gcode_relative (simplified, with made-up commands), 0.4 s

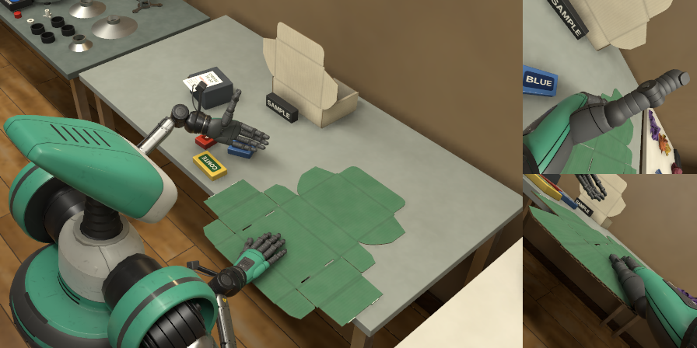R 459 21 725, 43 11 -90, 86 23 45, 30, tips 56 104 74, 27 144 95, 4 154 101, -18 145 97, -40 123 86. L 650 261 931, 18 -98 1, -84 -15 53, 79, tips 123 -15 39, 21 -108 123, 4 -109 125, -13 -110 121, -29 -106 101. Base. Camera -232 -795 2066, 48 56 -68, 76 -65 1

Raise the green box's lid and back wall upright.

T1 G91 G1 X-0.4 Y-0.5 Z0.0 A0.0 B0.0 C0.0 S28.4
T1 M100 (index) -0.1 -1.9 2.1
T1 M100 (ring) -0.1 -0.5 0.7
T1 M100 (little) -0.8 0.8 -0.9
T2 G91 G1 X24.9 Y1.1 Z-0.8 A-9.1 B11.1 C7.1 S79.2
